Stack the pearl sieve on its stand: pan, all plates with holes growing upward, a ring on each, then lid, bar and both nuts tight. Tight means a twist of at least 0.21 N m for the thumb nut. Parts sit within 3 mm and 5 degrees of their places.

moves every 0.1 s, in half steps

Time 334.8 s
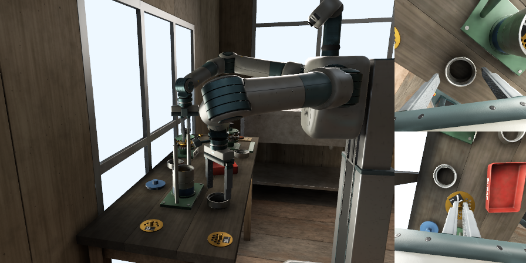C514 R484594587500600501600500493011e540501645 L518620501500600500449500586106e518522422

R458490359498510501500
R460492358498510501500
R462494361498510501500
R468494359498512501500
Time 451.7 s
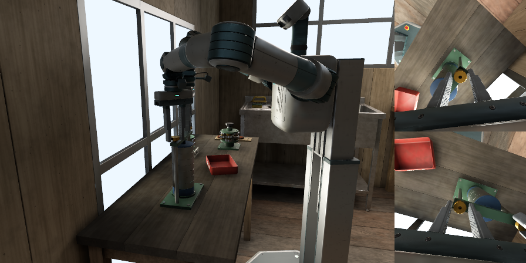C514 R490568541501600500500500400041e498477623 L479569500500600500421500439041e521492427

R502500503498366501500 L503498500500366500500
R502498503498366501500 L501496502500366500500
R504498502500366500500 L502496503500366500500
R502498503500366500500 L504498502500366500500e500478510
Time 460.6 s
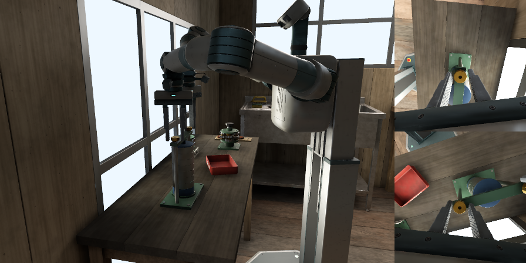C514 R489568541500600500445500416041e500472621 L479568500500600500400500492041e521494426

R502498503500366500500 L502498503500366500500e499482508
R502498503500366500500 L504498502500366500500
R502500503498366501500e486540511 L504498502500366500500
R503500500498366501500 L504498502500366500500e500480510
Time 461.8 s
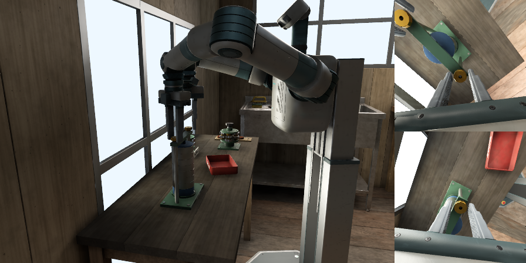C514 R489568541500600500600500506041e494491626 L479568500500600500566500425041e523484429

R504498502500450500500 L503498500500450500500
hold
hold
hold
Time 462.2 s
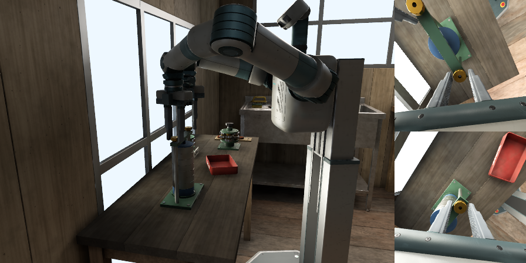C514 R490568541500600500596500528041e494491626 L479569500500600500581500441041e523483429

hold
R501498502500542500460 L502498503500542500460
R501498502500586500500 L502498503500586500500e494514499
R501498502500618500500 L504498502500618500500
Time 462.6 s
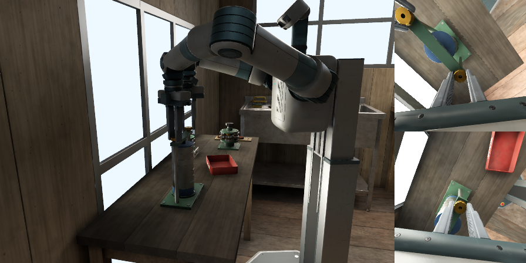C514 R490568541500600500600500501030e494490626 L479569500500600500561500421030e523484429

R501498502498630501500 L504498502500630500500
R501498502498634501500e509470496 L503498500500632500500
R501498502500634500500 L503498500500634500500
R501498502500634500500 L503498500500634500500e493520498
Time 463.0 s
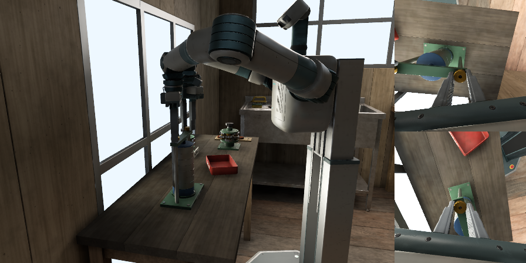C514 R490568541500600500573499432030e495486625 L479569500500600500490500400029e522488428

R501498502500634500500 L503498500500634500500
R501498502501634502500 L503498500500634500500
R501498502501636502500 L503498500500634500500
R501498502501636502500e515462487 L503498500500634500500e493520500
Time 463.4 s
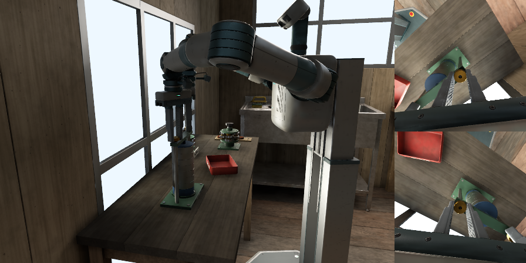C514 R490568541500600500504500400030e497480624 L479569500500600500424500435029e521491427

R501498502501634502500 L503496500500636500500
R501498502500634500500 L503496500500636500500
R501498502500634500500 L503496500500634500500e494518502
R501498502500634500500e521456477 L503496500500634500500
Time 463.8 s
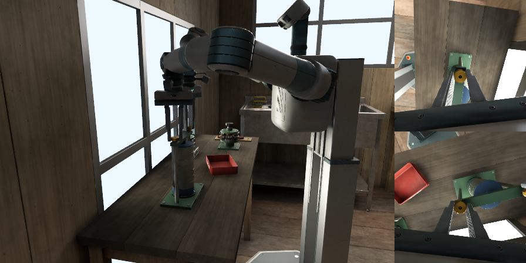C514 R490568541500600499434500425030e500473622 L479569500500600500400500507029e521494426

R501498502502628499500 L503496500500628500500
R501498502503592500500 L503496500500592500500
hold
hold
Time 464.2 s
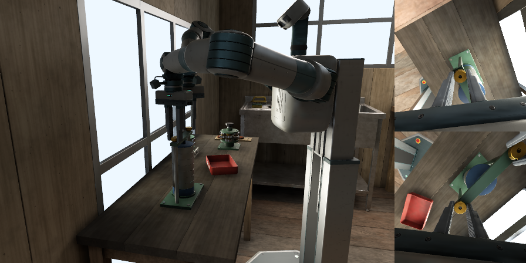C514 R490568541500600500406500465030e503467618 L479569500500600500415500553029e520496426

R501496502498506501500 L503496500500506500500
hold
hold
hold
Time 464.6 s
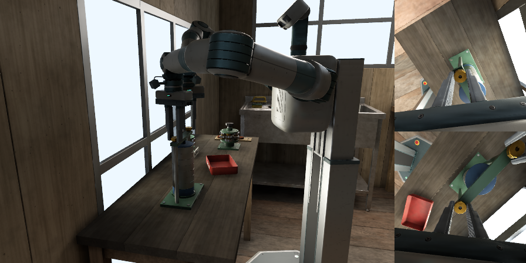C514 R490568541500600500406500467030e503467619 L479569500500600500416500555029e520496426

R501498502500456500511 L503496500500456500512
R501498502500414500500 L503496500500412500500e499488506
R502498503500380500500 L502498503500380500500
R502498503500370500500 L501498504500370500500
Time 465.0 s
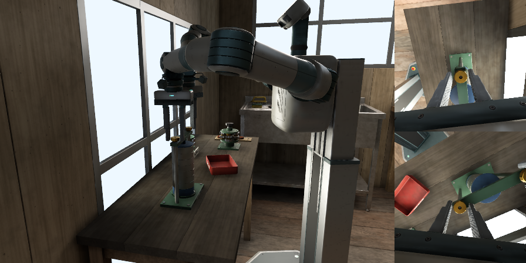C514 R489568541500600500431500428041e501471620 L479568500500600500401500511041e521495426

R502498503500368500500 L501498504498368501500e499482508
R502498503498366501500 L504498502498366501500
R501500502498366501500 L504498502500366500500
R504500502500366500500 L504496502500366500500e500482507
